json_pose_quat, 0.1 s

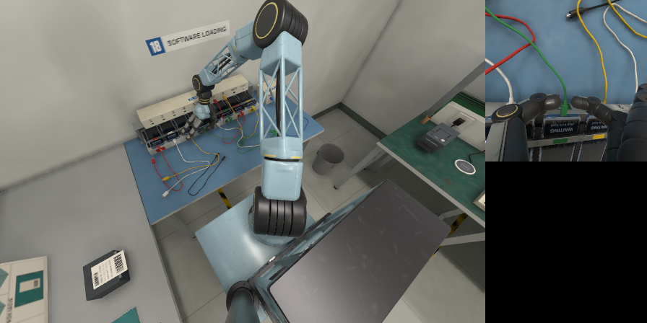R 701 -59 857, -12 23 -97, -4 97 24, 15, tips 0 -20 158, 30 124 157, 0 18 160, -30 125 157. Base. Camera -3 164 1631, 44 -31 -85, -57 -82 0
{"arm": {"position": [0.701, -0.059, 0.857], "rotation": [0.056, 0.029, -0.991, -0.118], "gripper": 0.015, "thumb": [0.000, -0.020, 0.158], "index": [0.030, 0.124, 0.157], "middle": [0.000, 0.018, 0.160], "ring": [-0.030, 0.125, 0.157]}, "base": [0.000, 0.000, 0.000]}

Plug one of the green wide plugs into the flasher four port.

{"arm": {"position": [0.687, -0.072, 0.890], "rotation": [0.052, 0.012, -0.992, -0.118], "gripper": 0.017, "thumb": [0.000, -0.022, 0.158], "index": [0.030, 0.125, 0.157], "middle": [0.000, 0.019, 0.160]}}
